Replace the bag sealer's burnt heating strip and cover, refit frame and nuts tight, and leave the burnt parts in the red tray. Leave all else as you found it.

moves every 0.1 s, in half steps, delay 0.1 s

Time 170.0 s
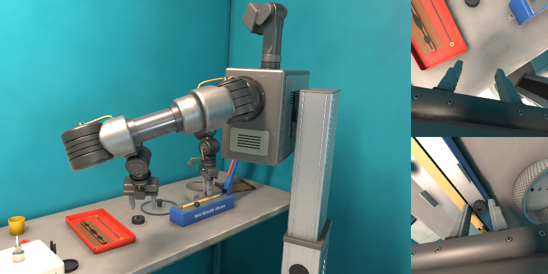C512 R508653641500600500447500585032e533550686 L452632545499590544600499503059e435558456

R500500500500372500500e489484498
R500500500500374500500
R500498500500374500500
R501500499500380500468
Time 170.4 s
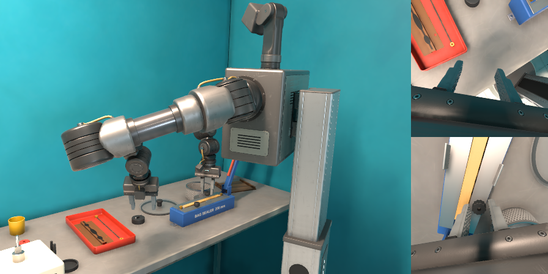C512 R508653641500600500401500512032e531547686 L452632545499590544600499503059e435558456

R500500500500422500500
Re491492495
hold
hold
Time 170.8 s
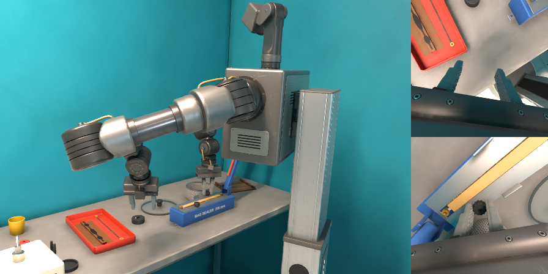C512 R508653641500600500406500467023e530546685 L453632545499590544600499503059e435558456

hold
hold
R499498501500550500500
R499498501500600500500
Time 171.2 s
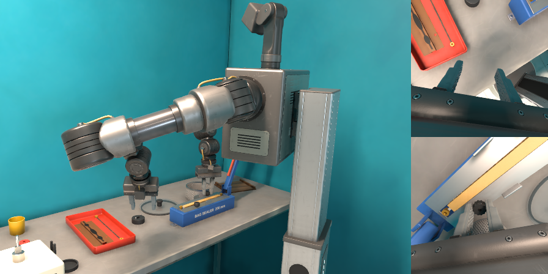C512 R508653641500600500405500468023e529545685 L453632545499590544600499503059e435558456

R499500501500628500500
R499500501500628500500
R500500500500628500500e509508505
R501500501500628500500
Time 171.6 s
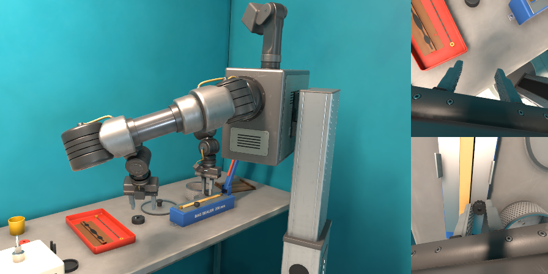C512 R508653641500600500414500551023e532548686 L452632545499590544600499503059e435558456

R501500501500628500500
R501500501500628500500
R501500499500628500500e507512501
R501500499500626500500
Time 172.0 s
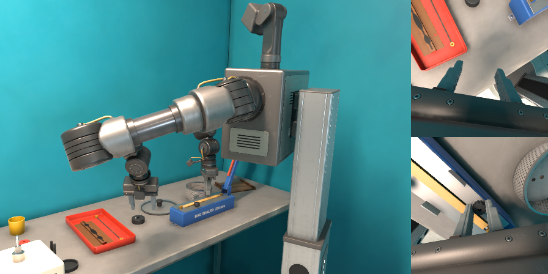C512 R508653641500600500487500599023e534551687 L452632545499590544600499503059e435558456

R501500499500628500500
R501500499499628501500e507508501
R501500499499628501500
R501500496500626500500
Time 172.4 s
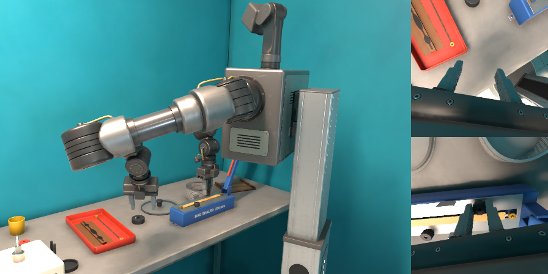C512 R508653642500600501569500573023e535553687 L452632545499590544600499503059e435558456

R501500496499628501500
R501500496499628501500
R500500497499626501500
R500500497499628501500e506508500
